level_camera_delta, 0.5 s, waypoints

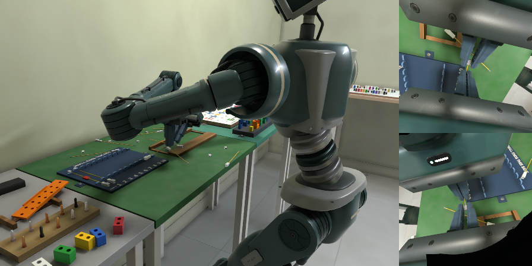R -69 373 1097, -35 69 -64, -87 1 49, 8. L -87 375 1065, 0 100 0, 87 0 -50, 1. Base. Camera 446, 1 30 95, 100 -4 0

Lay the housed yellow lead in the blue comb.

R502500504501501500515 L499500499499500500499 B500500500
